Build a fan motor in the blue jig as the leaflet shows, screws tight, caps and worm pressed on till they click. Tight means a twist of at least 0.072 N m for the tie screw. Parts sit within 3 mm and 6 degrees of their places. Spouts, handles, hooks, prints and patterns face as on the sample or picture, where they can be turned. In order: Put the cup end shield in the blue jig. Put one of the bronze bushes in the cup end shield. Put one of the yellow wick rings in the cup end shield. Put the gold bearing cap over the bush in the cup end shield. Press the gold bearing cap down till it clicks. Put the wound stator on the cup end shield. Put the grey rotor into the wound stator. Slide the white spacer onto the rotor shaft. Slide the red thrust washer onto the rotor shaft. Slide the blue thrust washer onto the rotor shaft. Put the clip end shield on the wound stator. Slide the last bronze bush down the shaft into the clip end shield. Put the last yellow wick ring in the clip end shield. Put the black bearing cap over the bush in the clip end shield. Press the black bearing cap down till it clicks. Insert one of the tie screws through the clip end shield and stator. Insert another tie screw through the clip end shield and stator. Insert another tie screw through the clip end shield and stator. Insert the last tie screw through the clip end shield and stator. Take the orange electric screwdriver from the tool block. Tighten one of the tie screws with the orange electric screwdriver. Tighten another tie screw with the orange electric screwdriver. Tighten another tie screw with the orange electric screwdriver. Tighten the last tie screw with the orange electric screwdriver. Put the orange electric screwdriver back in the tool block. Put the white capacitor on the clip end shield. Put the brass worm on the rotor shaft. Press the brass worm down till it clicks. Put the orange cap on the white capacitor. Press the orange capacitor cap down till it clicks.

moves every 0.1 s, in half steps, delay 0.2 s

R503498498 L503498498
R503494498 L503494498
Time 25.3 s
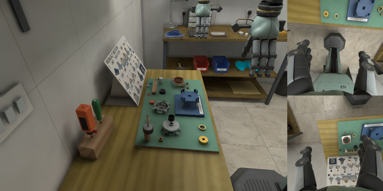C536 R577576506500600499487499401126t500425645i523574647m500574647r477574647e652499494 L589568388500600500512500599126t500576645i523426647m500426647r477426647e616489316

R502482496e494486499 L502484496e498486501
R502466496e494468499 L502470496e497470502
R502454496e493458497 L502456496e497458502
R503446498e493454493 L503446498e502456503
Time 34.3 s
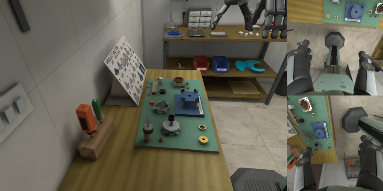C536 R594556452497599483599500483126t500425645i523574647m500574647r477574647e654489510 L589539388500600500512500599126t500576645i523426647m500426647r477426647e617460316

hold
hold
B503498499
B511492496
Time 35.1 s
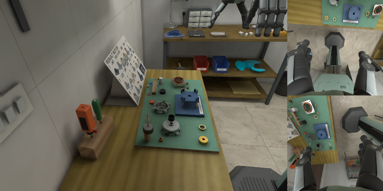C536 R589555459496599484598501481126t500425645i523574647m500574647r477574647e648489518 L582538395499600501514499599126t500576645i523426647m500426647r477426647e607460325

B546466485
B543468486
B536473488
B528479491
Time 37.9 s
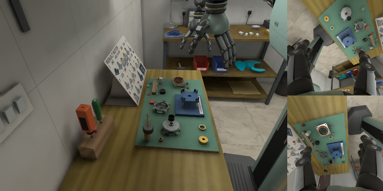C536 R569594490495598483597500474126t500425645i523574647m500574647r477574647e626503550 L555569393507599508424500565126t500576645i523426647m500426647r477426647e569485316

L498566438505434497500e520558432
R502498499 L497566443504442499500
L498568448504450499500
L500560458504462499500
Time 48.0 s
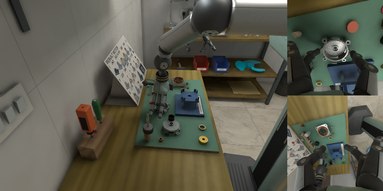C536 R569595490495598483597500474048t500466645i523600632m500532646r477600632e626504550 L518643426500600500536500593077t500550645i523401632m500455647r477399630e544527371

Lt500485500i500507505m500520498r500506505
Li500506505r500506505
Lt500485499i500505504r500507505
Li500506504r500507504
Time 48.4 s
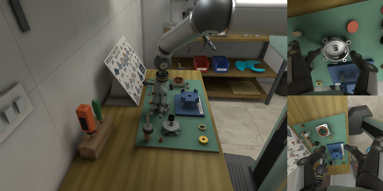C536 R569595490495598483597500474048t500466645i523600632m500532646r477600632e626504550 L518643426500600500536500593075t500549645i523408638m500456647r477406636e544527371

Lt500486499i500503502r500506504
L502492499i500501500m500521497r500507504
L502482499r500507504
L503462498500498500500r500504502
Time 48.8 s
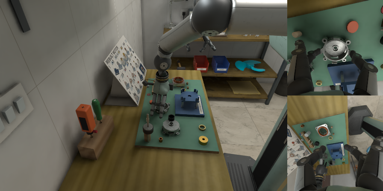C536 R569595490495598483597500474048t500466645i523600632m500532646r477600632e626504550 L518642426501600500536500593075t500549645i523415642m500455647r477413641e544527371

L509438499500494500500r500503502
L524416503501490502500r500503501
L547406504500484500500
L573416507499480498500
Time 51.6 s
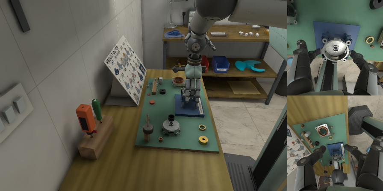C536 R569595490495598483597500474048t500466645i523600632m500532646r477600632e626504550 L553626432500600499511501599075t500549645i523416643m500456646r477422645e545518369

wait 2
Lt500493500i500497499m500511499
Lt500499500i500499500m500500501
Lt500501500m500499500
Li500502501
Lt500501500i500501500m500500499
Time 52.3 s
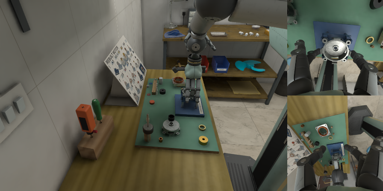C536 R569595490495598483597500474048t500466645i523600632m500532646r477600632e626504550 L553626432500600499511501599078t500550645i523415643m500454647r477422645e545518370

Lt500502500i500501500m500499500r500498499
L502496499t500505501i500496498m500497500r500495498
L502490499
L500480497t500504500i500493496m500497500r500492496
L502474496t500504500i500491493m500495500r500489493
L502474496i500490493m500495500r500485490
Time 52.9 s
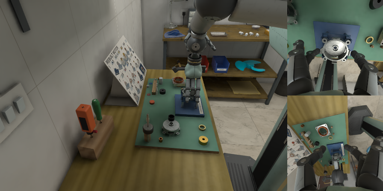C536 R568595490495598483597500474048t500466645i523600632m500532646r477600632e626504550 L553625432500600499511501599086t500555646i523413641m500451646r477418643e545517369

L502478499i500493495m500496500r500486490
L502486499r500490492
Lt500499499i500496497r500494495
Li500496496
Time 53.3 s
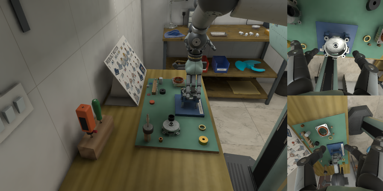C536 R569595490495598483597500474048t500466645i523600632m500532646r477600632e626504550 L553620432500600500511500599094t500558646i523405636m500446647r477402633e546514368

Lt500498499i500495496r500496496
Lt500499500r500498498
hold
Li500496496r500497497
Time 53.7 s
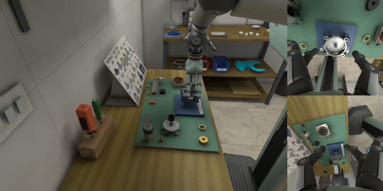C536 R568595490495598483597500474048t500466645i523600632m500532646r477600632e626504550 L553620432500600499511501599093t500557645i523402633m500446647r477399630e546514368

hold
Li500497497
L497496492t500496500i500497497m500504500r500498498
L491490484500498500500t500493500m500507500
L479486463500494500500t500490500m500510500
L459488438500486500500t500490500m500511500
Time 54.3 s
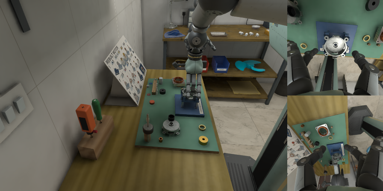C536 R569595490495598483597500474048t500466645i523600632m500532646r477600632e626504550 L552619432500600499511501599090t500555645i523401632m500448646r477400631e546513367

L446492420500480500500t500492500m500512500
L438498409500474500500t500494500m500512500
L438504405500468500500t500494500m500512500e506502415
L436510406501464502500t500494500m500512500e510504420
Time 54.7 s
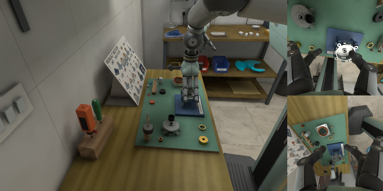C536 R569595490495598483597500474048t500466645i523600632m500532646r477600632e626504550 L543617418500600499499501600067t500545645i523401632m500460646r477400632e545513350

L437514407501464502500t500492500m500512500
L437518407500464500500t500490500m500505500
L439526411500466500500t500489500m500505500
L442534414500468500500t500488500m500504500
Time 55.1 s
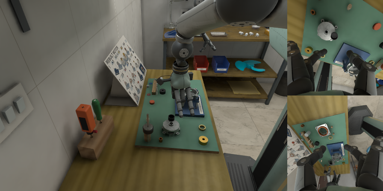C536 R569595490495598483597500474048t500466645i523600632m500532646r477600632e626504550 L529620397500600500472500596047t500539645i523401632m500474647r477400632e548515333

L447544422498472501500t500497500m500502500
L457550435498478501500t500492498i500498498m500515496r500499499
L472550456498484501500t500498500i500496497m500501500r500497497
L484544477501490502500t500495500
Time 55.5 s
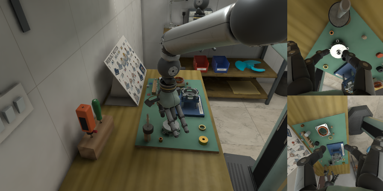C536 R568595490495598483597500474048t500466645i523600632m500532646r477600632e626504550 L516629379501600499451501587034t500529645i523401632m500478646r477400632e550521324

L496534491501494502500t500495499i500497497m500503499r500497497
L502524496t500486496i500502501m500518493r500500499
L502512499t500498500i500499499m500497501r500496497e495500511
Le497498510
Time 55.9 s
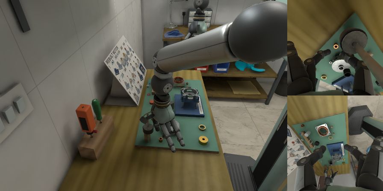C536 R568595490495598483597500474048t500466645i523600632m500532646r477600632e626504550 L513638374500600500445500583023t500524644i523399630m500483645r477401633e550526324

Lr500496497
Lr500496496
Lm500498500
Lr500498498
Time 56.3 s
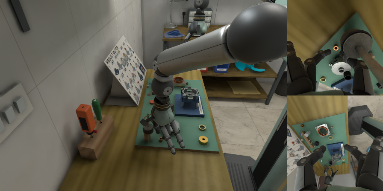C536 R568595490495598483597500474048t500466645i523600632m500532646r477600632e626504550 L513639374500600500445500583025t500522644i523397629m500480647r477400631e550526325

hold
hold
L503508500
L501516502
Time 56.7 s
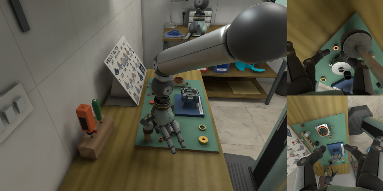C536 R568595490495598483597500474048t500466645i523600632m500532646r477600632e626504550 L513639374500600500445500583026t500523645i523397629m500478647r477397629e550526325

L500522500
L502524499
L502520499
L502512499
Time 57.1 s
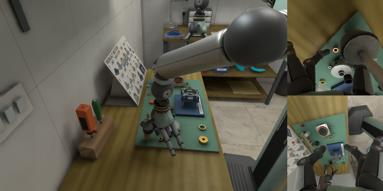C536 R568595490495598483597500474048t500466645i523600632m500532646r477600632e626504550 L513644374500600500445500584026t500523645i523397629m500478647r477397629e549529326

hold
L503500500
hold
hold
L502498499
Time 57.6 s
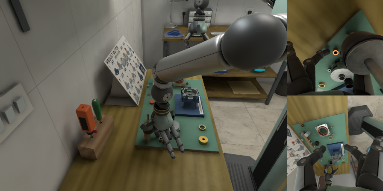C536 R568595490495598483597500474048t500466645i523600632m500532646r477600632e626504550 L513646374500600500445500583026t500523645i523397629m500478647r477397629e549530327

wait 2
Lt500497500m500503500
Lt500496500m500505500
Lt500496500
Lt500496500m500505500
Lt500496500m500505500
Lt500496500m500505500
Lt500496500m500505500
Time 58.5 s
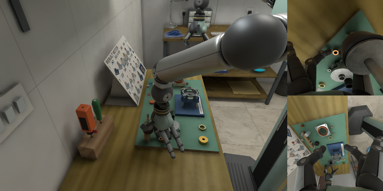C536 R568595490495598483597500474048t500466645i523600632m500532646r477600632e626504550 L513646374500600500445500583017t500518645i523397629m500484647r477397629e549530326

Lt500500501m500501500
Lt500498499i500503503m500505498r500503503
Li500506505r500506505
Lt500496499i500506505m500506498r500506505
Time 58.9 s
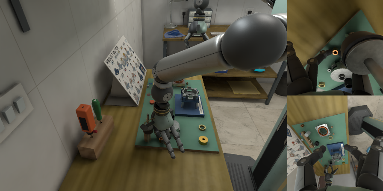C536 R569595490495598483597500474048t500466645i523600632m500532646r477600632e626504550 L513646374500600500445500583013t500517645i523397629m500486647r477397629e549530326

Lt500496499
Li500505503r500505504
Li500505503r500505504
Li500505503
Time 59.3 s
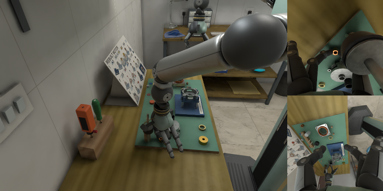C536 R568595490495598483597500474048t500466645i523600632m500532646r477600632e626504550 L513646374500600500445500583011t500516645i523403634m500487647r477403634e549530326

L502492499
L502480499r500500499
L502462499
L502444499i500501501r500501500
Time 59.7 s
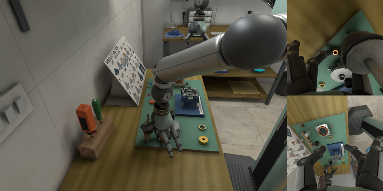C536 R568595490495598483597500474048t500466645i523600632m500532646r477600632e626504550 L513645374500600500445500583011t500516645i523408637m500487647r477408637e549529326

L507434507
L521434522
L537442545
L552448571e490472534
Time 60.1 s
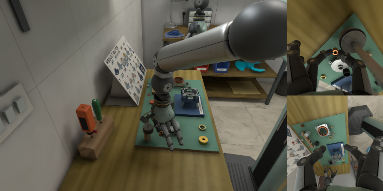C536 R568595490495598483597500474048t500466645i523600632m500532646r477600632e626504550 L514633375500600500445500583011t500516645i523409638m500487647r477408637e551522324

L564456587e485472552
L568464594
L570472592
L570476595
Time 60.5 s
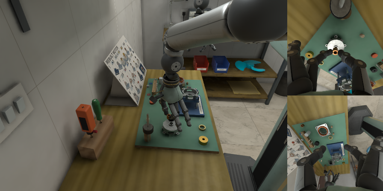C536 R568595490495598483597500474048t500466645i523600632m500532646r477600632e626504550 L525622392499600500445500583011t500516645i523409638m500487647r477409637e548516333

L570484595
L571488594
L568496589e493502588
L562506581e497508586
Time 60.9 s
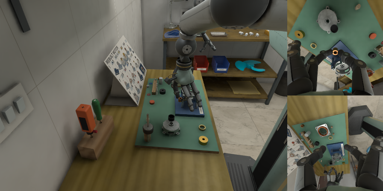C536 R569595490495598483597500474048t500466645i523600632m500532646r477600632e626504550 L540618413499600500445500583011t500516645i523409638m500487647r477409637e545516350

L547514563e500514569
L533522543
L519524521
L509520506
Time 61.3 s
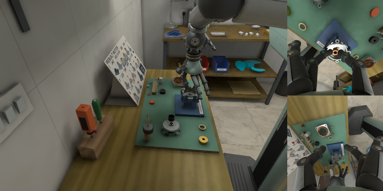C536 R569595491495598483597500474048t500466645i523600632m500532646r477600632e626504550 L551620431499600500445500583011t500516645i523409638m500487647r477409637e545518366

L502512499
hold
L500500497
hold
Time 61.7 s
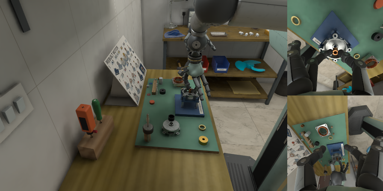C536 R568595490495598483597500474048t500466645i523600632m500532646r477600632e626504550 L553624432500600500445500583011t500516645i523409638m500487647r477409637e544520367

hold
hold
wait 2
L503500498496500505500
L504502499492500510500
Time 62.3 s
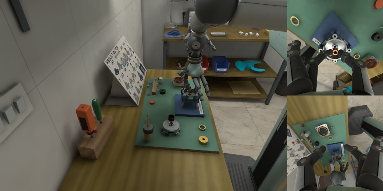C536 R569595490495598483597500474048t500466645i523600632m500532646r477600632e626504550 L553624432500600500445500583011t500516645i523409638m500487647r477409637e544520367

L506504501489500515500
L507506500487500519500
L507506500488500518500e515490556
L504506499490500514500e516486550
